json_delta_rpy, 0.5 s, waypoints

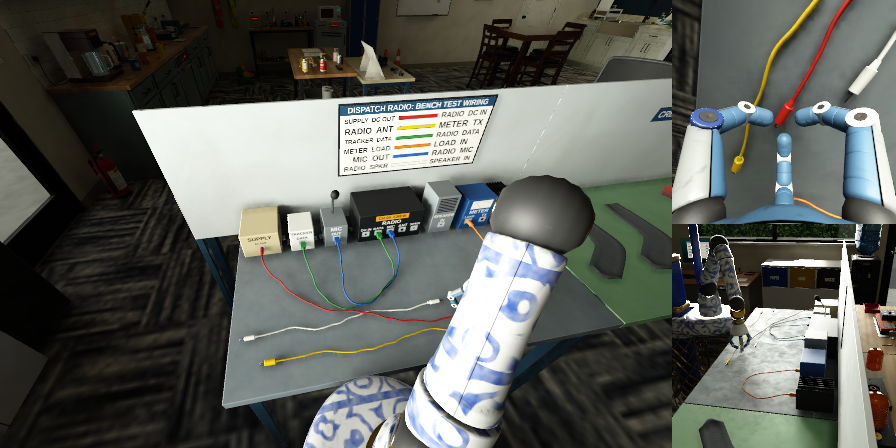R 353 -305 20, 1 1 -100, 100 -8 1, 28, tips 0 -22 132, 19 11 132, -19 11 133. Base. Head -10 42. Camera 22 136 721, 73 -13 -67, -17 -99 0

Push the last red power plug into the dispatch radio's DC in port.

{"arm": {"position": {"x": 6.2, "y": 19.8, "z": -18.0}, "rotation": {"roll": -0.3, "pitch": -0.1, "yaw": 0.2}, "grip": 0.13, "thumb": {"thumb_x": 0.0, "thumb_y": 6.0, "thumb_z": 0.0}, "index": {"index_x": -4.0, "index_y": -2.0, "index_z": 0.0}, "middle": {"middle_x": 4.0, "middle_y": -3.0, "middle_z": 0.0}}, "base": {"forward": 0.0, "left": -0.3, "turn_left": 0.0}}
